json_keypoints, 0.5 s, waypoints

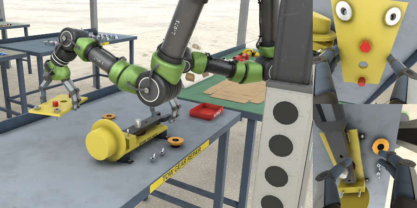R 344 -26 109, 0 0 -100, -100 0 0, 62, tips 0 -40 145, 12 39 146, -12 39 147. L 607 234 178, 0 0 -100, 95 31 0, 104, tips 0 59 145, 12 -62 147, -12 -62 147. Base. Camera -292 1001 565, 52 -79 -32, -84 -55 2
{"right": {"points": [344.5, -26.3, 229.5, 385.2, -26.6, 109.3, 302.8, -26.4, 109.6], "thumb": [0.0, -40.4, 145.0], "index": [11.5, 38.8, 146.3], "middle": [-11.5, 39.3, 146.6]}, "left": {"points": [606.6, 233.7, 297.6, 666.3, 253.1, 177.9, 548.1, 214.3, 177.4], "thumb": [0.0, 59.4, 145.2], "index": [11.5, -62.2, 146.8], "middle": [-11.5, -62.2, 146.6]}, "base": [0.0, 0.0, 0.000]}

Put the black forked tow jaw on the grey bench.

{"right": {"points": [416.2, -24.8, 230.8, 457.6, -25.3, 110.9, 375.0, -25.0, 110.8], "thumb": [0.0, -40.3, 145.0], "index": [11.5, 39.2, 146.3], "middle": [-11.5, 39.7, 146.7]}, "left": {"points": [606.5, 233.8, 302.4, 659.4, 250.8, 182.7, 554.9, 216.5, 182.2], "thumb": [0.0, 2.7, 134.4], "index": [11.5, -14.1, 142.9], "middle": [-11.5, -13.1, 142.6]}, "base": [0.1, 0.0, 0.000]}
